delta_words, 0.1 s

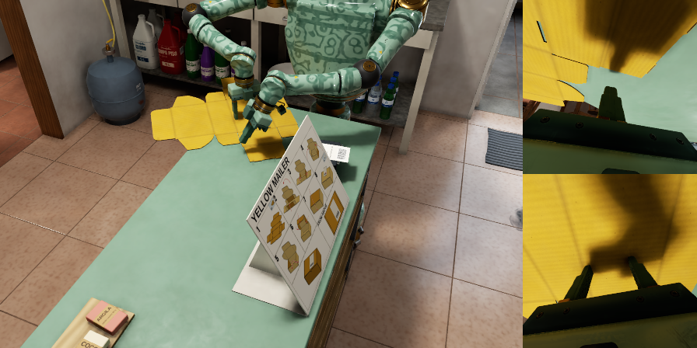R -48 935 1435, 3 100 -6, 93 0 37, 65. L -49 897 1226, -48 87 -16, 32 0 -95, 0. Base. Camera 950, 1 65 76, 100 -1 0

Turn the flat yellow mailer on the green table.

R down 5 away 3 tipaway 0 close 1 L left 4 down 13 away 1 cw 2 B500500500
